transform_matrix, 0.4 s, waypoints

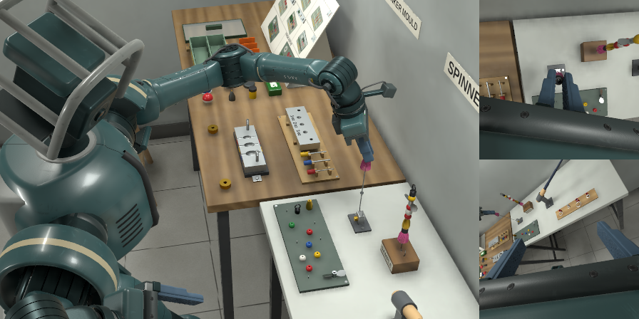R 276 -362 384, 68 35 -65, 9 -91 -40, 110. L 589 240 209, 38 -4 -92, -11 -99 0, 12. Base. Camera 366 -790 1044, -4 77 -64, 100 3 -3
right matrix: 0.728 0.089 0.679 0.276 -0.214 -0.912 0.349 -0.362 0.651 -0.400 -0.645 0.384; gripper: 0.110
left matrix: 0.919 -0.108 0.380 0.589 -0.100 -0.994 -0.041 0.240 0.383 0.000 -0.924 0.209; gripper: 0.012
base: 0.000 0.000 0.000

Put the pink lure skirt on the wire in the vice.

right matrix: 0.728 0.089 0.679 0.276 -0.214 -0.912 0.349 -0.361 0.651 -0.400 -0.645 0.384
left matrix: 0.919 -0.109 0.380 0.589 -0.100 -0.994 -0.042 0.241 0.382 0.001 -0.924 0.141; gripper: 0.000
